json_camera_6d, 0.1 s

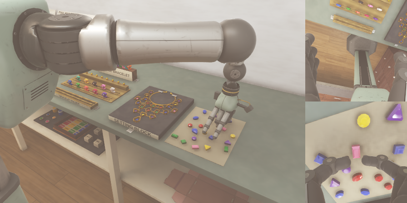R 282 95 917, -2 87 48, -70 33 -63, 16, tips 0 -17 129, 23 101 130, 0 16 130, -23 101 130. L -373 -462 936, 1 85 52, 94 17 -29, 126, tips 0 76 145, 23 -74 147, 0 -74 147, -23 -74 147. Base. Camera 589, -1 -85 -53
{"right": {"position": [0.282, 0.095, 0.917], "rotation": [0.712, 0.355, -0.606, -0.702, 0.330, -0.631], "gripper": 0.016, "thumb": [0.000, -0.017, 0.129], "index": [0.023, 0.101, 0.130], "middle": [0.000, 0.016, 0.130], "ring": [-0.023, 0.101, 0.130]}, "left": {"position": [-0.373, -0.462, 0.936], "rotation": [0.334, -0.498, 0.801, 0.943, 0.166, -0.290], "gripper": 0.126, "thumb": [0.000, 0.076, 0.145], "index": [0.023, -0.074, 0.147], "middle": [0.000, -0.074, 0.147], "ring": [-0.023, -0.074, 0.147]}, "base": [0.000, 0.000, 0.000]}

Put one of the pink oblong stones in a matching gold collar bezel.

{"right": {"position": [0.283, 0.100, 0.917], "rotation": [0.712, 0.355, -0.606, -0.702, 0.330, -0.631], "gripper": 0.021, "thumb": [0.000, -0.020, 0.129], "index": [0.023, 0.104, 0.129], "middle": [0.000, 0.018, 0.130], "ring": [-0.023, 0.104, 0.129]}, "left": {"position": [-0.373, -0.462, 0.936], "rotation": [0.334, -0.499, 0.800, 0.943, 0.165, -0.290], "gripper": 0.126, "thumb": [0.000, 0.076, 0.145], "index": [0.023, -0.074, 0.147], "middle": [0.000, -0.074, 0.147], "ring": [-0.023, -0.074, 0.147]}, "base": [0.000, 0.000, 0.000]}
